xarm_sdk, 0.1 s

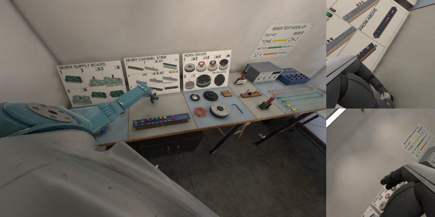R 438 -300 448, 0 100 10, 100 0 2, 96, tips 15 -12 123, 21 106 124, 4 106 125. L 547 453 19, 0 0 -100, -94 -35 0, 3, tips 15 -33 124, 16 -59 126, 7 -44 73. Base. Head 35 50. Camera 97 44 640, 53 37 -77, 57 -82 0
right.set_servo_cartesian([438.3, -299.8, 448.5, 13.4, -84.2, -103.4])
right.set_gripper_position(850)
right.move_thumb(15.0, -12.0, 123.1)
right.move_index(21.2, 105.6, 124.3)
right.move_middle(4.0, 106.3, 125.3)
left.set_servo_cartesian([546.5, 452.9, 18.7, 179.9, -0.1, -69.8])
left.set_gripper_position(26)
left.move_thumb(15.1, -33.1, 124.3)
left.move_index(15.7, -58.6, 125.6)
left.move_middle(6.6, -43.6, 73.5)
base.move(0.0, 0.0, 0.0)
head.move(35.0, 50.0)

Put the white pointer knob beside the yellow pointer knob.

left.set_servo_cartesian([546.5, 452.9, 20.7, 179.9, -0.1, -69.8])
left.set_gripper_position(0)
left.move_thumb(16.2, -44.5, 120.9)
left.move_index(16.9, -48.4, 122.1)
left.move_middle(6.6, -43.6, 70.5)
head.move(35.1, 50.0)
